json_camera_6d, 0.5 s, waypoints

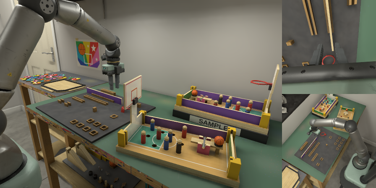R -141 -39 913, -1 94 33, 66 -24 71, 28. Base. Camera 1221, 1 -94 -33
{"arm": {"position": [-0.141, -0.039, 0.913], "rotation": [-0.749, -0.222, 0.624, 0.662, -0.244, 0.708], "gripper": 0.028}, "base": [0.000, 0.000, 0.000]}

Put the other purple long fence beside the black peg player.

{"arm": {"position": [-0.145, -0.013, 0.936], "rotation": [-0.777, -0.212, 0.592, 0.629, -0.253, 0.735], "gripper": 0.028}, "base": [0.000, 0.000, 0.000]}
